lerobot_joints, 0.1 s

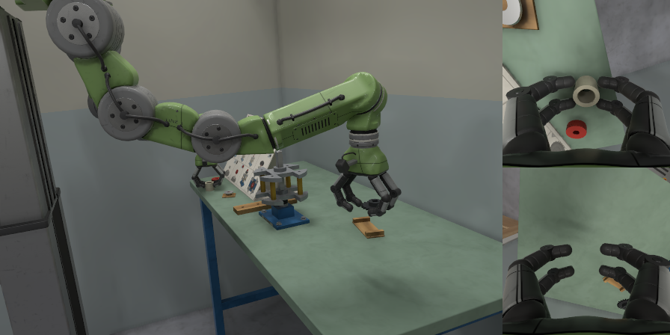R joints 14 18 39 50 130 135 1, 585 -321 152, 1 1 -100, -41 91 0, 36, tips 18 -26 130, 18 26 130, -18 27 131, -18 -26 131. L joints 43 13 32 43 34 -106 -30, 434 529 14, -1 0 -100, -94 35 0, 29, tips 19 22 131, 18 -23 131, -18 -23 131, -18 23 131. Torso joints 788. Base. Camera 94 -1032 485, 31 92 -25, 94 -34 -8
{"right_j1.pos": 14.2, "right_j2.pos": 18.2, "right_j3.pos": 38.5, "right_j4.pos": 49.9, "right_j5.pos": 130.2, "right_j6.pos": 134.8, "right_j7.pos": 1.3, "right_grip.pos": 29, "right_thumb_x.pos": 18.2, "right_thumb_y.pos": -26.0, "right_thumb_z.pos": 130.4, "right_index_x.pos": 18.4, "right_index_y.pos": 26.4, "right_index_z.pos": 130.4, "right_middle_x.pos": -18.4, "right_middle_y.pos": 26.8, "right_middle_z.pos": 130.9, "right_ring_x.pos": -18.4, "right_ring_y.pos": -26.2, "right_ring_z.pos": 130.8, "left_j1.pos": 43.3, "left_j2.pos": 12.6, "left_j3.pos": 32.1, "left_j4.pos": 43.0, "left_j5.pos": 33.9, "left_j6.pos": -106.5, "left_j7.pos": -30.0, "left_grip.pos": 23, "left_thumb_x.pos": 18.7, "left_thumb_y.pos": 22.1, "left_thumb_z.pos": 130.9, "left_index_x.pos": 18.4, "left_index_y.pos": -22.9, "left_index_z.pos": 130.6, "left_middle_x.pos": -18.4, "left_middle_y.pos": -23.1, "left_middle_z.pos": 130.7, "left_ring_x.pos": -18.4, "left_ring_y.pos": 23.1, "left_ring_z.pos": 130.7, "t1.pos": 788.1, "forward.pos": 0.0, "left.pos": 0.0, "turn_left.pos": 0.0}

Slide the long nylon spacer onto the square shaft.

{"right_j1.pos": 14.2, "right_j2.pos": 18.2, "right_j3.pos": 38.5, "right_j4.pos": 49.9, "right_j5.pos": 130.2, "right_j6.pos": 134.8, "right_j7.pos": 1.2, "right_grip.pos": 29, "right_thumb_x.pos": 18.2, "right_thumb_y.pos": -25.7, "right_thumb_z.pos": 131.2, "right_index_x.pos": 18.4, "right_index_y.pos": 26.5, "right_index_z.pos": 130.3, "right_middle_x.pos": -18.4, "right_middle_y.pos": 27.4, "right_middle_z.pos": 130.9, "right_ring_x.pos": -18.4, "right_ring_y.pos": -25.8, "right_ring_z.pos": 130.6, "left_j1.pos": 43.3, "left_j2.pos": 12.7, "left_j3.pos": 31.3, "left_j4.pos": 42.9, "left_j5.pos": 33.2, "left_j6.pos": -105.1, "left_j7.pos": -30.7, "left_grip.pos": 18, "left_thumb_x.pos": 18.7, "left_thumb_y.pos": 19.8, "left_thumb_z.pos": 130.9, "left_index_x.pos": 18.4, "left_index_y.pos": -18.0, "left_index_z.pos": 130.6, "left_middle_x.pos": -18.4, "left_middle_y.pos": -18.2, "left_middle_z.pos": 130.7, "left_ring_x.pos": -18.4, "left_ring_y.pos": 18.2, "left_ring_z.pos": 130.7, "t1.pos": 788.1, "forward.pos": -0.1, "left.pos": -0.2, "turn_left.pos": 0.0}
